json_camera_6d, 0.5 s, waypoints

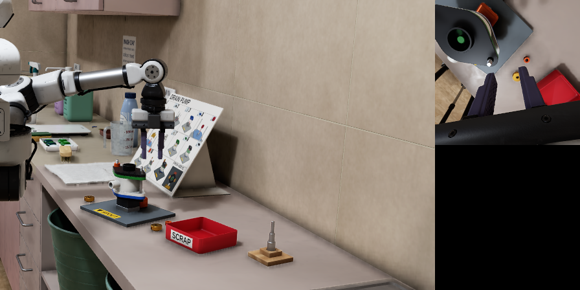R -176 25 1720, -4 98 18, 98 1 18, 32. Base. Camera 1434, 6 -98 -18
{"arm": {"position": [-0.176, 0.025, 1.720], "rotation": [-0.175, -0.184, 0.967, 0.984, 0.010, 0.180], "gripper": 0.032}, "base": [0.000, 0.000, 0.000]}

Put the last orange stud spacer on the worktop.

{"arm": {"position": [-0.280, 0.015, 1.801], "rotation": [0.146, -0.168, 0.975, 0.988, 0.079, -0.134], "gripper": 0.032}, "base": [0.000, 0.000, 0.000]}
